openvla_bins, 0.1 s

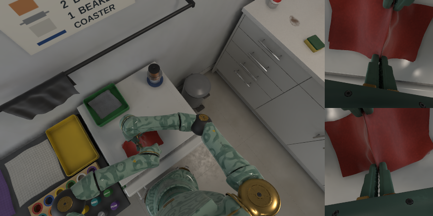R -120 139 880, 3 34 94, -86 49 -15, 5. L -71 217 854, -10 14 99, 86 -49 16, 3. Base. Camera 1795, 0 -31 -95

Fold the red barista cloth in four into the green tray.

128 126 122 128 128 128 16 128 125 122 128 128 128 0 128 128 128
